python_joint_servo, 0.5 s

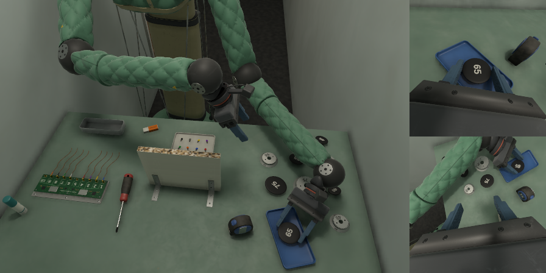R joints 57 -15 -73 76 61 -74 162, 612 520 243, -8 51 -86, 99 15 0, 71. L joints 16 22 35 68 64 -70 106, 794 711 24, 79 -38 -49, -43 -90 0, 64. Torso joints 856. Camera 1135 583 843, -59 -21 -78, -28 96 -5
right.servo_j([0.994, -0.253, -1.273, 1.322, 1.061, -1.286, 2.819])
right.gripper.move(0.071)
left.servo_j([0.286, 0.377, 0.613, 1.187, 1.123, -1.226, 1.849])
left.gripper.move(0.064)
torso.move(0.856)

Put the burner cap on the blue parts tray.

right.servo_j([0.994, -0.254, -1.273, 1.320, 1.062, -1.286, 2.818])
left.servo_j([0.288, 0.377, 0.614, 1.173, 1.125, -1.221, 1.837])
left.gripper.move(0.054)
